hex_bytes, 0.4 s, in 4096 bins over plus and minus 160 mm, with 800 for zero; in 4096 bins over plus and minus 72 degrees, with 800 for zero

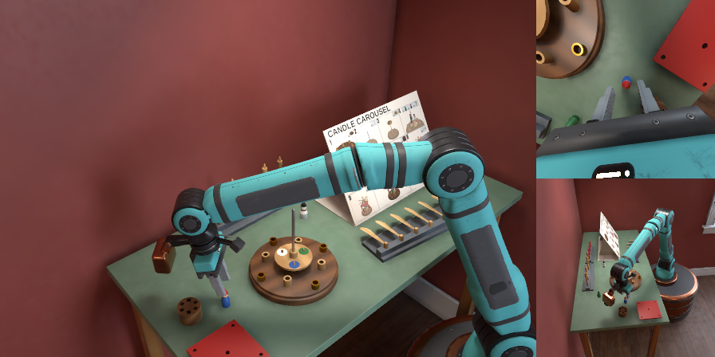R -144 886 864, 21 98 -2, -13 0 -99, 40. Camera 961, -2 56 83, 100 4 0

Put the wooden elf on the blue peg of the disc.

78F803A0C800800800A40
